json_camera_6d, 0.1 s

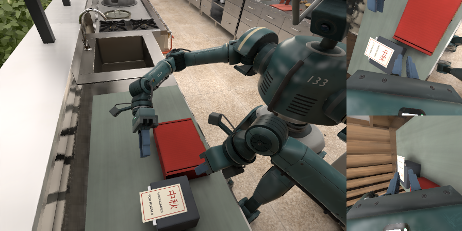R -83 109 537, 11 94 -31, -37 33 87, 24. L 78 144 489, -45 52 73, 83 -7 56, 13. Base. Camera 588, 4 -72 -69
{"right": {"position": [-0.083, 0.109, 0.537], "rotation": [-0.921, -0.022, -0.390, -0.374, 0.332, 0.866], "gripper": 0.024}, "left": {"position": [0.078, 0.144, 0.489], "rotation": [-0.341, -0.851, 0.400, 0.826, -0.067, 0.560], "gripper": 0.013}, "base": [0.000, 0.000, 0.000]}

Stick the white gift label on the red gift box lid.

{"right": {"position": [-0.091, 0.129, 0.515], "rotation": [-0.960, 0.076, -0.270, -0.205, 0.465, 0.861], "gripper": 0.024}, "left": {"position": [0.078, 0.144, 0.489], "rotation": [-0.340, -0.851, 0.399, 0.826, -0.067, 0.560], "gripper": 0.013}, "base": [0.000, 0.000, 0.000]}
